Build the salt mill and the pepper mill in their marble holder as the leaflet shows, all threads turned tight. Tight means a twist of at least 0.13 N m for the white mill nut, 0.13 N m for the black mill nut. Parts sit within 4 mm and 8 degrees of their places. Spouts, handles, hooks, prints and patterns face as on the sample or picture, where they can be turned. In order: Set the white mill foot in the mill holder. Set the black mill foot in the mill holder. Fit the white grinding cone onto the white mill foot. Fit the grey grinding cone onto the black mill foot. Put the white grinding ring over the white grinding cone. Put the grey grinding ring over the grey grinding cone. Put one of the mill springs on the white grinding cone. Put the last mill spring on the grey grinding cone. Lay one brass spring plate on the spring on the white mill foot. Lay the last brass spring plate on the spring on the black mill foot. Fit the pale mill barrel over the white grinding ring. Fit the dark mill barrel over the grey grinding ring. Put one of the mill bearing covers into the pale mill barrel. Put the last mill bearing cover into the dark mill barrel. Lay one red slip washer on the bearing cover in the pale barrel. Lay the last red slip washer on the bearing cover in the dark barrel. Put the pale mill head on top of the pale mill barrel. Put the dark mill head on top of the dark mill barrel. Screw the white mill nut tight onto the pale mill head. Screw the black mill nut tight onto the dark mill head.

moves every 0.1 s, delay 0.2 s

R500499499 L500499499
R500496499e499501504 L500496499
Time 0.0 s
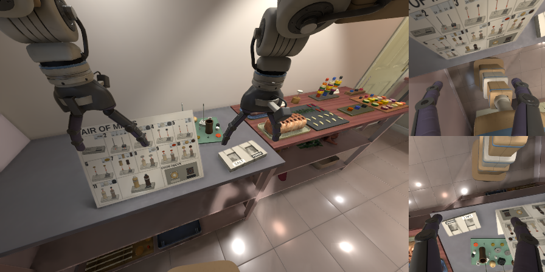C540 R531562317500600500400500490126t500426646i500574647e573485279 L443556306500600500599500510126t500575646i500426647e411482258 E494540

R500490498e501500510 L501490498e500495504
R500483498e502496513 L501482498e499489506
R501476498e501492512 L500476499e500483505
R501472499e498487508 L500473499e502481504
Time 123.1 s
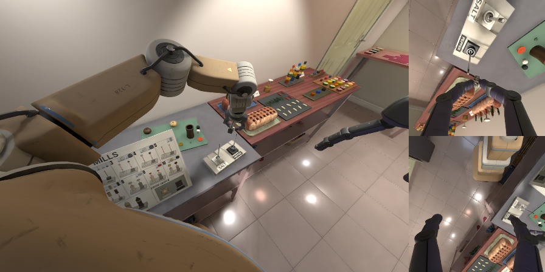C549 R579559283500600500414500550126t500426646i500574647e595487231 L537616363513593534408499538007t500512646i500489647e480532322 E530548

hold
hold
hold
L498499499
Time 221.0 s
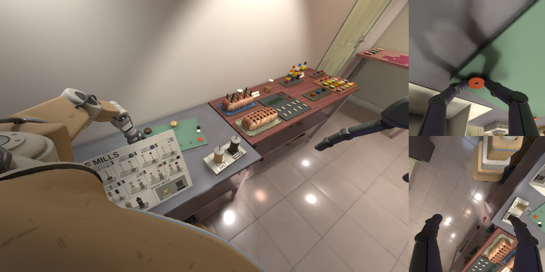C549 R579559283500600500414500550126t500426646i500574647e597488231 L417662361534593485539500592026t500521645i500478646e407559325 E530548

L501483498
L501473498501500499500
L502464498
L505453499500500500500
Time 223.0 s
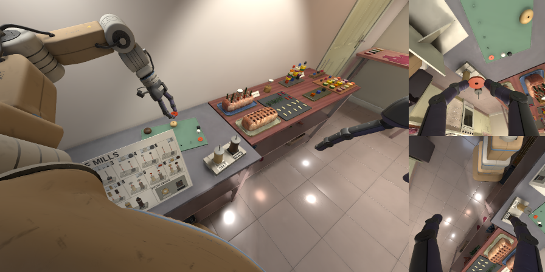C549 R579559283500600500414500550126t500426646i500574647e597488231 L470589362537593502497499600027t500522646i500478646e404523325 E530548

L547496474499484499500t500493498i500510497
L547513477499485499500i500511497
L543526481499485499500t500492498i500512496
L538535485500485499500t500493498i500511497
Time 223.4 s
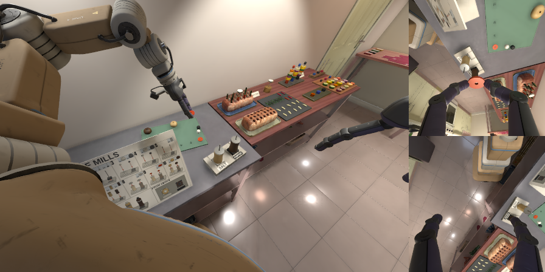C549 R579559283500600500414500550126t500426646i500574647e596488231 L489585352536593511474499597026t500521646i500478646e415518329 E530548

L535540488500486499500t500492497i500512496
L531543490500486499500
L529545491500487500500
L523540493500489500500
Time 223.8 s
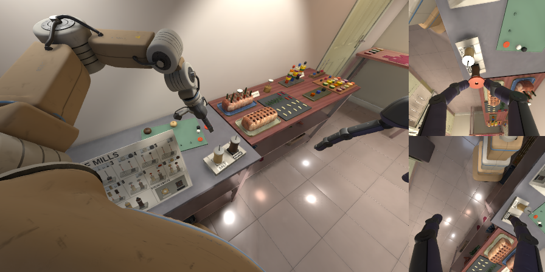C549 R579559283500600500414500550126t500426646i500574647e596488231 L504599347534593517456500590026t500521646i500479646e428523333 E530548

L517532496501492499500
L511522497501495499500
L505512498500497500500
L502505499500498500500t500493498i500510497
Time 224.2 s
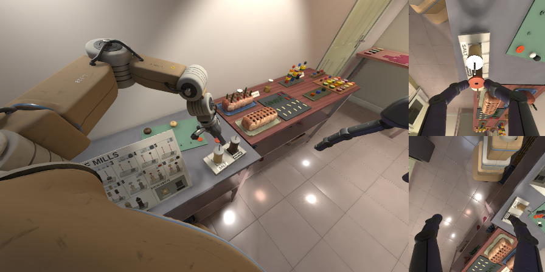C549 R579559283500600500414500550126t500426646i500574647e596488231 L515617345531593522442500581026t500521646i500479646e444535335 E530548

L500501499t500496499i500506498
Lt500497500i500505499
Lt500497499
Lt500496499
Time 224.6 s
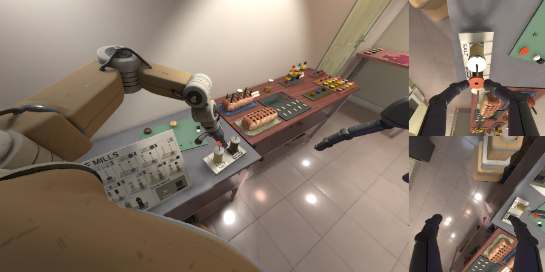C549 R579559283500600500414500550126t500426646i500574647e596488231 L516620345530593523440500580026t500521646i500479646e445536335 E530548

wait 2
L499499499
hold
L499498499
hold
